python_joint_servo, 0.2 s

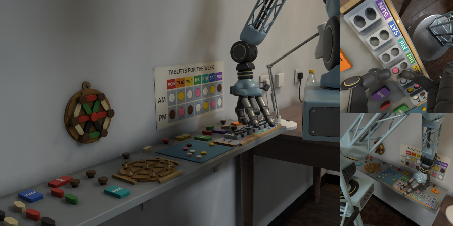R joints 78 39 34 125 -38 35 -141, 376 -367 32, -8 10 -99, -58 80 13, 24, tips 0 -25 158, 30 124 158, 0 22 161, -30 125 157. Torso joints 490. Camera 169 947 340, 37 -91 -19, -93 -37 -4
arm.servo_j([1.369, 0.682, 0.599, 2.185, -0.655, 0.604, -2.467])
arm.gripper.move(0.024)
arm.move_thumb(0.000, -0.025, 0.158)
arm.move_index(0.030, 0.124, 0.158)
arm.move_middle(0.000, 0.022, 0.161)
arm.move_ring(-0.030, 0.125, 0.157)
torso.move(0.490)

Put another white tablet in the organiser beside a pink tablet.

arm.servo_j([1.372, 0.658, 0.625, 2.198, -0.642, 0.620, -2.482])
arm.move_index(0.030, 0.125, 0.158)
arm.move_middle(0.000, 0.023, 0.160)
